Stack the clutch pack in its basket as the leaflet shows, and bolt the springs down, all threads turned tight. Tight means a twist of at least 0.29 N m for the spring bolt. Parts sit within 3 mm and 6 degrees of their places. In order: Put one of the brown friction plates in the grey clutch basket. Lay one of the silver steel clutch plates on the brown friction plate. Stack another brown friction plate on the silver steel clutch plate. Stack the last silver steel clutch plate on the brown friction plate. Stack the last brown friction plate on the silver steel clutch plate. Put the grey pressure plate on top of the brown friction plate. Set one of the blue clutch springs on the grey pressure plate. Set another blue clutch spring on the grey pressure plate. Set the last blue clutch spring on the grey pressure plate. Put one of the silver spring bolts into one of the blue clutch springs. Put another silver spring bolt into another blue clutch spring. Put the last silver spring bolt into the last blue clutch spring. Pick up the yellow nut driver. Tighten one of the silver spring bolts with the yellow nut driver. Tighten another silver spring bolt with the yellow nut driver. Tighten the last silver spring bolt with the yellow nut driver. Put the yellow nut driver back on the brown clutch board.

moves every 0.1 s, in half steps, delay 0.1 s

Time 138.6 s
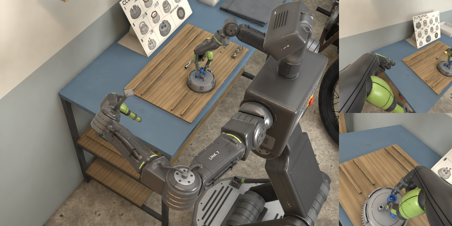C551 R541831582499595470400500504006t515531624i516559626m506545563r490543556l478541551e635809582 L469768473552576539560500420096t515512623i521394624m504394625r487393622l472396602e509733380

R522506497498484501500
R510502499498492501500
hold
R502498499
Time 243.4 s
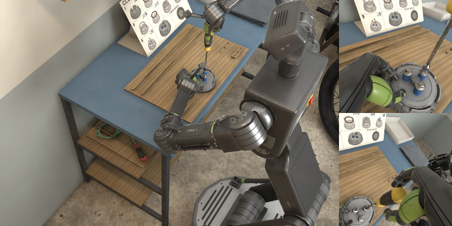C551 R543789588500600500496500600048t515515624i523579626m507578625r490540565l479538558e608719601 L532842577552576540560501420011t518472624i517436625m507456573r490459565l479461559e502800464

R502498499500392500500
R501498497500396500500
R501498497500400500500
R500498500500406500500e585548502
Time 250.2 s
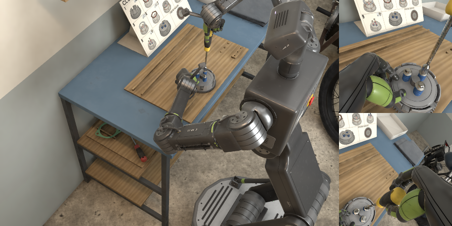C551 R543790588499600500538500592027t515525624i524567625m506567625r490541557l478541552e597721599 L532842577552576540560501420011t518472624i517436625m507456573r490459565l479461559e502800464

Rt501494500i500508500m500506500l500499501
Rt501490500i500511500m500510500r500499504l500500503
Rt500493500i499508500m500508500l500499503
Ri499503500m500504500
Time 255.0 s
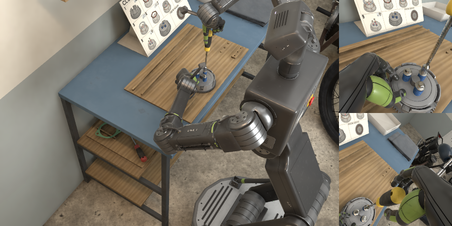C551 R543789588500600500539500592048t514515624i525579626m506578625r491539561l478539556e596719598 L532842577552576540560501420011t518472624i517436625m507456573r490459565l479461559e502800464

Rr500500502
Rr500500502
Rr500500502l501500502
Rr500500502
R502498499502470499500
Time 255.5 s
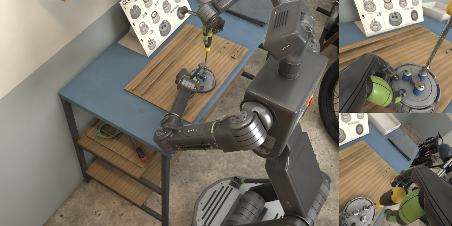C551 R543789588500600500539500592049t515515624i524578626m506578625r490540565l478539558e596719598 L532842577552576540560501420011t518472624i517436625m507456573r490459565l479461559e502800464

R502498499502428499500
R501498497500404500500e578508524
R501498497500398500500
R501498497502398499500e603530524
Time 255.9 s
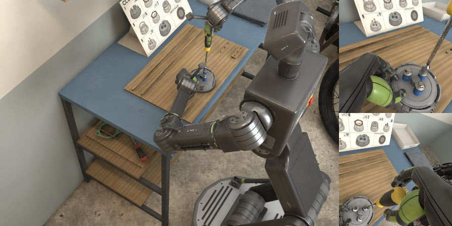C551 R543789588500600500496500600049t515515624i524578626m506578625r490540566l479539559e606720601 L532842577552576540560501420011t518472624i517436625m507456573r490459565l479461559e502800464

R502498499502396499500
R499498498500398500500
R499498498500402500500e595552506
R500498500500408500500
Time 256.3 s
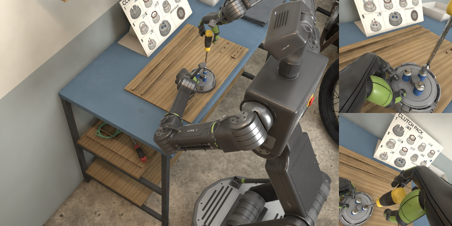C551 R543789588501600501422500562049t515515624i524578626m506578625r490540566l479539559e633731605 L532842577551576540560501420011t518472624i517436625m507456573r490459565l479461559e502800464

R500498500500412500500
R499498498500416500500
R499498498498420501500
R500498500498422501500e501522504
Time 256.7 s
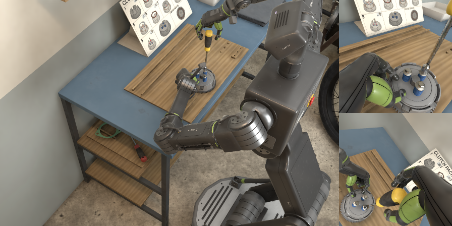C551 R543789588501600501400501510049t515515624i524578626m506578625r490540566l479539559e640737605 L532842577552576540560501420011t518472624i517436625m507456573r490459565l479461559e502800464

R500498500500418500500e486528509
R499498498502414499500e464528512
R499500498500410500500
R499500498500404500500
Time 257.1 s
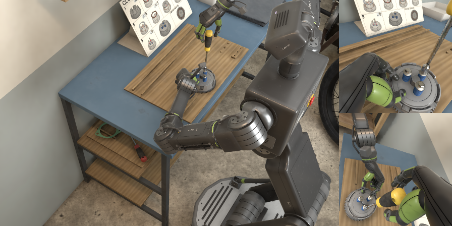C551 R543789588500600501417501444049t515515624i524578626m506578625r490540566l479539559e634742607 L532842577552576540560501420011t518472624i517436625m507456573r490459565l479461559e502800464

R499498498500424500500t500509500i500491500m501492500
R499498496500498500500t500512500i500487500m501488500
R501498497500568500500t500512500i500487500m500488500
R506496498501592502500t500510500m500495500
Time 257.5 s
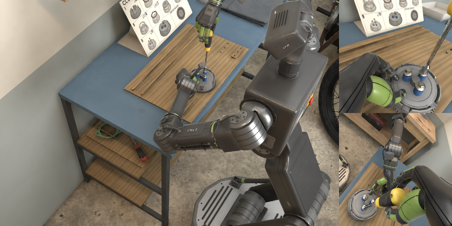C551 R543790588500600500434500425031t515523624i524569626m507569625r490540566l479539559e633743608 L532842577552576540560501420011t518473624i517437625m507456573r490459565l479461559e502800464

R503496497501592502500t501498500i500499499m500495500
R499498496501588502500t502504499i499494498m500498499
R497498497499584503500t503511497i499491498m500495498r500501498l500500498e519492494
R499498496499582503500t503519495i499490498m499494497r500500497
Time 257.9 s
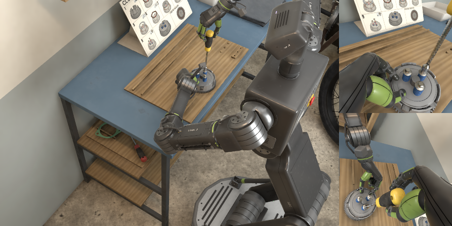C551 R543790588500600501402500482028t514523625i524566626m507565625r490540566l479539559e641743606 L532842577552576540560501420011t518472624i517436625m507456573r490459565l479461559e502800464

R499498496498584501500t503520495i498489498r500500497l501500497
R499496498500588500500i498488497m500493498r500500497
R499496498500594500500r500500497l501501498
R499498498500600500500r500500497l500500498
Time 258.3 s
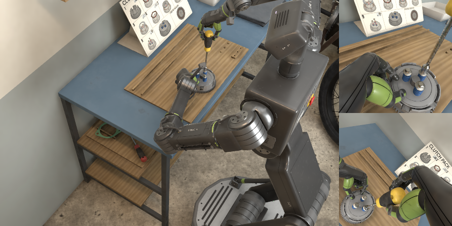C551 R543790588500600500410500544025t514525624i525566626m506565625r490540562l479539556e634740607 L532842577552576540560501420011t518472624i517436625m507456573r490459565l479461559e502799464

R499498496500604500500r500500497l500500498
R499498496500604500500e389462496
R499498498500604500500m499493497r500501497l500501498
R499498498499604498500t502514497i498491498m499495498r500500498e394452475
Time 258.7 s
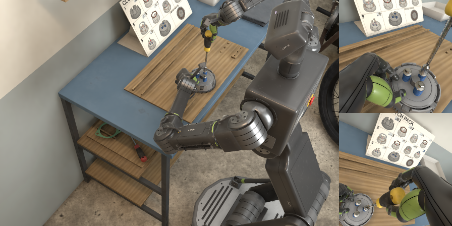C551 R543790588499600500457500590025t514525624i525566626m507565625r491540559l479540554e618735607 L532842577552576540560501420011t518472624i517436625m507456573r490459565l479461559e502800464

R501498497499604498500t501505499i499497499m500498499r500500501l501500500e402434462
R501498497499590498500t500499500i500501500m501501500l500499501e427450466
R501498497499518498500t500497500i500503500m501504500
R501498497499442498500t500495500i500505500m500505500l500500501
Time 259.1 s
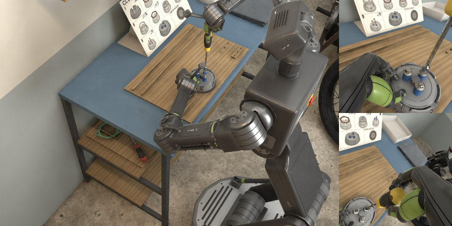C551 R543790588499600501529500596028t514523625i525567626m507566625r491540559l479540553e599724602 L532842577552576540560501420011t518472624i517436625m507456573r490459565l479461559e502800464

R504498499501406497500t501488500i500515499m500514500r500500502l500500503e577506520
R504498499502398499500t501492500i499511499m500511500r500499503
R501498497500398500500t501497500i499506499m500507500r500500502l500500503
R501498497500398500500i499499500r500500502
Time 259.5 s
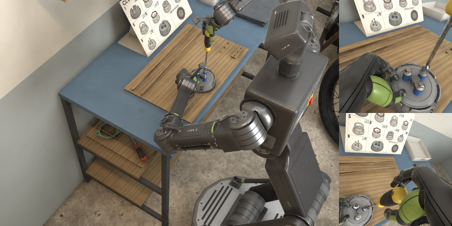C551 R543790588500600500463500593050t514514625i524580626m507578625r491539562l479540556e619728606 L532842577552576540560501420011t518472624i517436625m507456573r490459565l479461559e502800464

R499498498502398499500r500500502l500500502e605542504
R499498498502402499500
R499498498500408500500r499500502l500500502
R500498500498414501500
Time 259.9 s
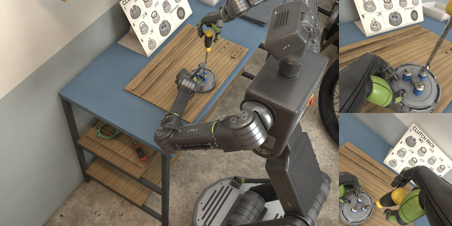C551 R543790588500600501414500550048t515515625i524578626m507579625r491540564l478540558e634735606 L532842577552576540560501420011t518472624i517436625m507456573r490459565l479461559e502800464

R500498500498418501500
R500498500500418500500r500501501
R499498498500418500500
R499498498500416500500
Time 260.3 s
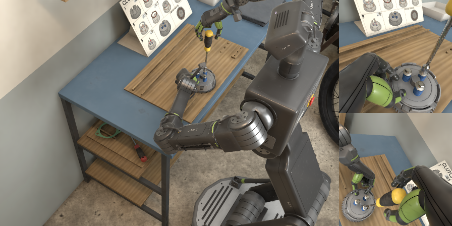C551 R543790588500600501402500482048t515515625i524578626m507579625r490540566l478540560e640741606 L532842577552576540560501420011t518472624i517436625m507456573r490459565l479461559e502800464

R499498498500414500500
R499498498500408500500
R499498498502402499500t500502500i500498500m500499500
R499498498500450500500t500512500i500487500m500488500
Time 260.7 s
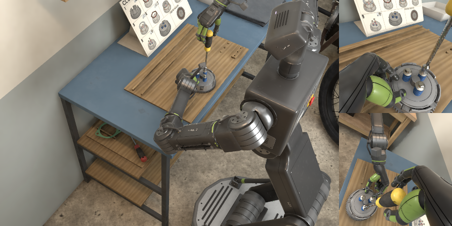C551 R543789588500600500433500425048t515515625i524578626m507579625r490540566l478540560e629741608 L532842577552576540560501420011t518472624i517436625m507456573r490459565l479461559e502800464

R499500498500532500500t500512500
R504500499500582500500t500512500i500487500m500488500
R505496496501592502500t500501500i500498500m500495500
R501496496501590502500t501498499m500495500
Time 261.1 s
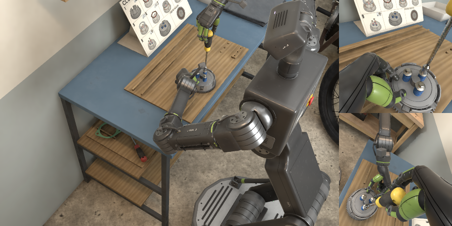C551 R543790588500600500423501437027t514525625i524567626m507567625r490540566l478540560e634742607 L532842577552576539560501420011t518473624i517436625m507456573r490459565l479461559e502800464

R497498497499586503500t502508498i499494498m500498499
R497498497499582503500t502516496i499491497m499496498r500500497l501500498
R499498496498584501500t502521495i499490497m499495497e497484499
R499498498500586500500t503519495m499494497r500500497l501500497
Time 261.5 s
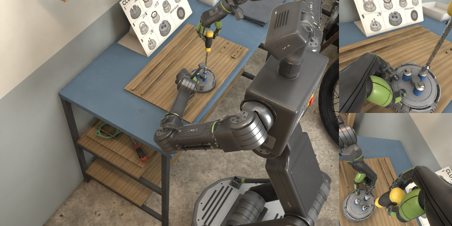C551 R543790588500600500400500503024t514526624i524565625m506565625r490540564l479540558e640741606 L532842577552576540560501420011t518472624i517436625m507456573r490459565l479461559e502800464

R499496498500590500500m500493497r500500497e456486509
R499498498501596502500t504517495i498490497l500500498
R499498498501602502500r500500497l500500498
R499498496500604500500e392456499
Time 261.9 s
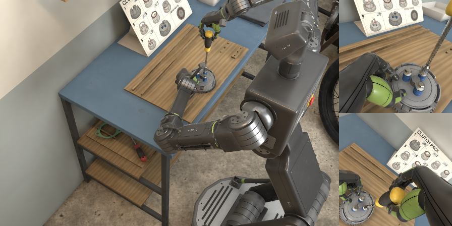C551 R543790588499600500425499566023t514527624i524565625m507565625r490540561l479540556e627737607 L532842577552576540560501420011t518472624i517436625m507456573r490459565l479461559e502800464

R499498496500604500500r500501497l500501498
R499498498500604500500e390462483
R499498498499604498500t502510498i499494499m500496499r500500499l500500499e397448470
R501498497499602498500t500501500i500499500m500499500r500499501l500499501e409432457
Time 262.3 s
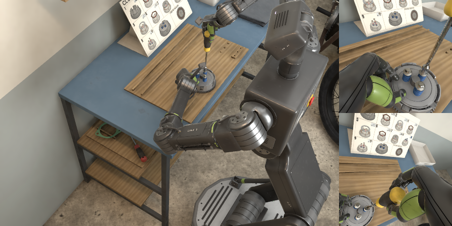C551 R543790588499600500492500600023t514527624i524565625m507565625r490541558l478541553e605727604 L532842577552576540560501420011t518472624i517436625m507456573r490459565l479461559e502800464

R501498497499584498500t500498500i500502500m500502500e433442459
R501498497499546498500t501496500i500504500m500504500r500500501
Rt502492500i500511500m500509500r500500502l501500502
Rt502489500i500513500m500511500r500501503
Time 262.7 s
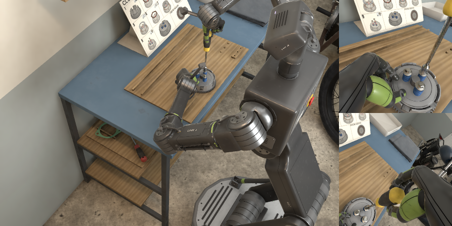C551 R543790588499600501538500592028t513524624i524567626m507567625r490540559l478540554e596720599 L532842577552576540560501420011t518472624i517436625m507456573r490459565l479461559e502800464

Rt501493500i500509500r500500504l500500503
Ri500503500r500501503
Rr500500502
Rr500500502l500500502
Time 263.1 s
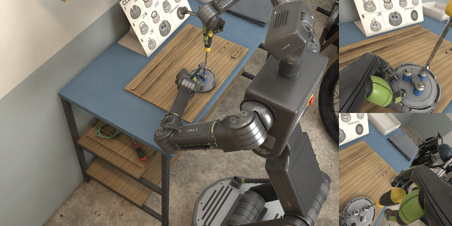C551 R543790588500600500539500592049t515515624i524579626m507578625r490541564l478540558e596720599 L532842577552576540560501420011t518472624i517436625m507456573r490459565l479461559e502800464

hold
Rr500500502
R503498497t500499500i500502499m500502500l501499501
R505498496
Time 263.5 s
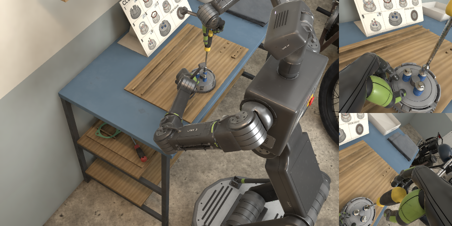C551 R543790588500600500539500592049t515515624i524579626m507579625r490540566l478539560e596720599 L532842577552576540560501420011t518472624i517436625m507456573r490459565l479461559e502800464

R507498496
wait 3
Rt501499500i499501501
R502498499t500495501i499506502m499503501r500499502
Rt500486501i499513502m499511501r499498517l501497508
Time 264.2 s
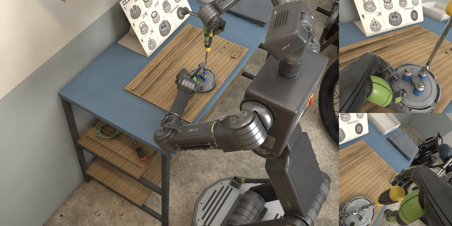C551 R544790587500600500539500592052t515513624i524581625m507580625r490540566l479539560e597720599 L532842577552576540560501420011t518472624i517436625m507456573r490459565l479461559e502800464

Rt500479500i498520499m498519501r496520547l499506533
Rt500480498i498518497m498521499r497549552l495535547
Rm498515499r498562533l490562533
Rl493554510
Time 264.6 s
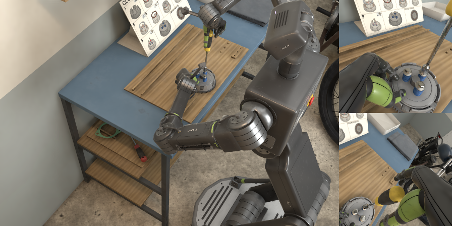C551 R544790587500600500539500592096t515491624i522603625m505602626r487571621l476557605e597720599 L532842577552576540560501420011t518472624i517436625m507456573r490459565l479461559e502800464

Rr501519499l497532494
Rr500510499l501512494
R499498498500484500500t500509501i500486501m500491499r500492499l502490504
R499498498500444500500t500512501i500483501m500488499l501489505
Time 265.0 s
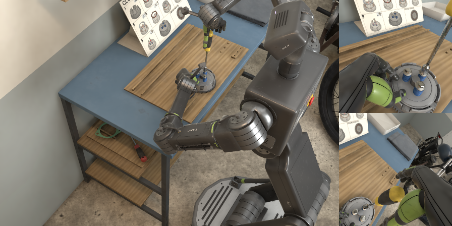C551 R544790587500600500539500592096t515488623i521605624m504606626r488603622l471601604e597720599 L532842577552576540560501420011t518472624i517436625m507456573r490459565l479461559e502800464

R499498498500410500500t500515501i500486501m500488500r500490499l500489504e568504519
R501496497502398499500t500512500i500487500m500487500r500488500l500488501
R502498499502396499500t500512500i500488500m500487500r500488500
R500498500500394500500t500512500i500495500m500488500r500488500e615542520 L500516494
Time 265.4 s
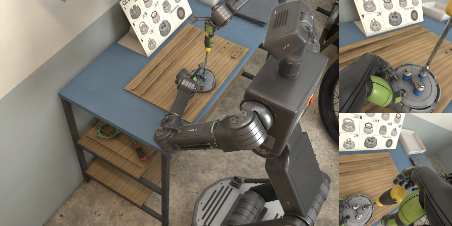C551 R544790587500600500474500597065t515506624i521584625m504589625r488587622l473582611e615723604 L532842577552576540560501420011t518472624i517436625m507456573r490459565l479461559e502800464

R499498498500396500500t500505500i500496500m500495500r500495500
R499498498502400499500t500503500m500495500r500497500
R499498498501404502500t500499500i500499500m500500501
R498498501500412500500t501505500i500498500m500498500
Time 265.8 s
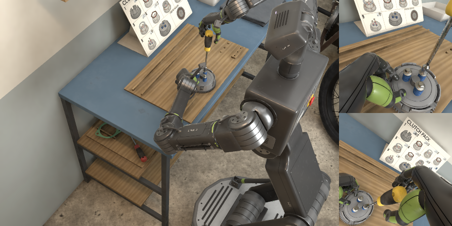C551 R544790587501600501414500551050t515514624i521578625m504579625r488579621l472580609e636734606 L532842577552576540560501420011t518472624i517436625m507456573r490459565l479461559e502800464

R498498501500418500500t501500500i500499500m501500500e539522495
R497498499500420500500t500507499i500496499m500497499
R497496499500422500500t500501500i499500500m500498500e503520503
R500498500500420500500i500501500
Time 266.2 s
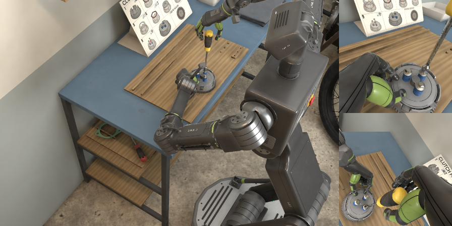C551 R543790587500600501400500492044t515518624i521575625m504578625r488578621l472580609e641738605 L532842577552576540560501420011t518472624i517436625m507456573r490459565l479461559e502800464

R500500500500416500500e474530511 L500518494
R497498499500408500500t500499500e450534515
R499500498499402498500
R497498499500398500500t500501500i500499500m500499500r500499500l500499500
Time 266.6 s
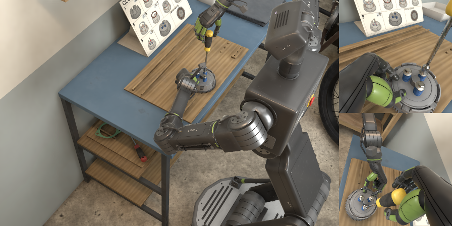C551 R543790588500600501425500433045t515517624i521577625m504577625r488578621l472580609e631744608 L532842577552576540560501420011t518472624i517436625m507456573r490459565l479461559e502800464

R497498499502396499500t500503500r500497500l500497500e409494506
R499498498502396499500t500509499i500496500m500498500r500497500
R499498498501422497500t500504500i500498500m500499500 L500518494
R499500498501464497500t500509499i500495500m500497500
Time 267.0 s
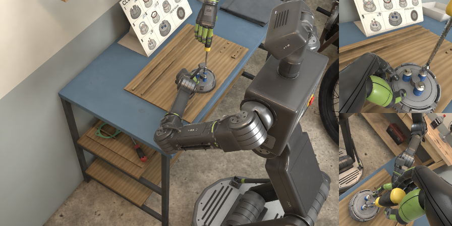C551 R543789588499600500491500400038t515522624i521575625m504576625r488576622l472577609e614743609 L532842577552576540560501420011t518473624i517436625m507456573r490459565l479461559e502800464

Rt500497500i499500500m500499500
Ri500501500 L500518494
R502498499500500500500
hold
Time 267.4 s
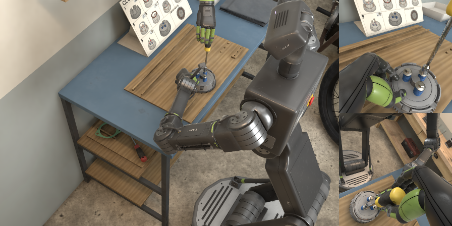C551 R543790588500600500500500400038t515521624i521574625m504574625r488575622l472577609e612743608 L532842577552576540560501420011t519473624i517436625m507456573r490459565l479461559e502800464

Rt500500501i500499500m500499500r500499500l500499500
Rt500504500i500495500m500495500r500495500l500495500
hold
Rt500505500i500495500m500495500r500495500l500495500
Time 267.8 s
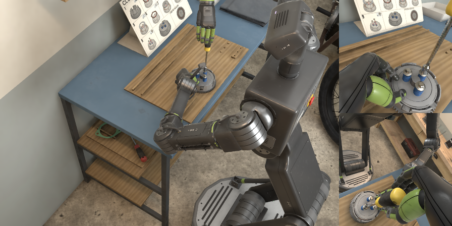C551 R543790588500600500500500400037t515521624i521573625m504573625r488574622l472575609e612743608 L532842577552576540560501420011t519473624i517437625m507456573r490459565l479461559e502800464

Ri500495500m500495500r500495500l500495500
Rt500503500i500495500m500495500r500495500l500495500
Rt500501500i500495500m500495500r500495500l500495500
Rt500499500i500501500m500495500r500495500l500495500
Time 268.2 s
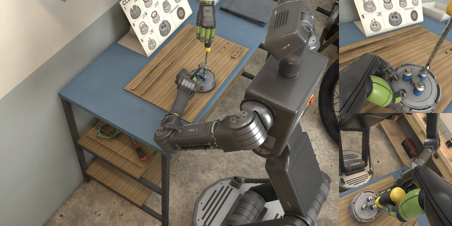C551 R543790588500600500500500400026t515525624i521567626m504565625r488566622l472568609e612743608 L532842577552576540560501420011t519473624i517437625m507456573r490459565l479461559e502800464

Rm500495500r500495500l500494500
Rt500503500i500498500m500500499r500495500
Rt501518496i500490498m500498499
Rt503530490i499484495m500495497
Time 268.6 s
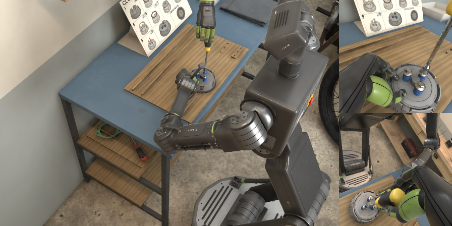C551 R543790588500600500500500400027t515523625i521567626m504562626r488561622l472562609e612743608 L532842577552576540560501420011t519473624i517437625m507456573r490459565l479461559e502800464

Rt503534486i499481493m500491496
R501498497500524500500t503532487m501490496
R501498497500560500500i499478493m501488496r500499500l500498500e556494502
R502498499501582502500t504531488
